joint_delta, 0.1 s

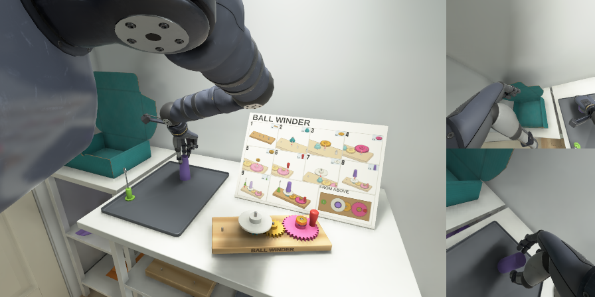R joints 64 26 -93 74 32 -59 81, 645 -140 95, 0 0 -100, 98 -21 0, 45, tips 15 17 125, 23 77 125, 6 77 125, -10 40 66, -21 40 59. L joints 104 17 -72 80 66 -96 59, 609 32 549, 0 0 -100, -100 0 0, 96, tips 15 12 123, 21 -106 124, 4 -106 125, -13 -107 122, -28 -104 102. Torso joints 833. Camera -181 -282 476, 92 -1 -39, -1 -100 0

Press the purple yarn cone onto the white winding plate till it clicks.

R489495499488490510504491t500504500i501495500m500495500r500500500l500500500
